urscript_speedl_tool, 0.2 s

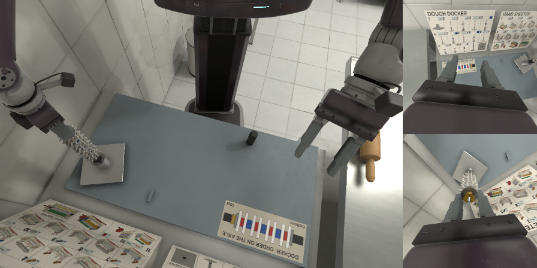R -353 534 264, 0 100 -1, 73 -1 -68, 36. L 216 411 141, -39 68 -61, -83 2 55, 53. Base. Camera 849, 1 91 42, 100 -1 0

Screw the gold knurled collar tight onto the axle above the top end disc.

speedl(in_tool([0.002, -0.001, 0.001, -0.01, 0.01, -2.07]), a=5) # right
rq_move(158) # right
speedl(in_tool([0.000, 0.000, 0.000, 0.00, 0.00, 0.00]), a=5) # left
rq_move(110) # left
set_base([0.000, 0.000, 0.00])
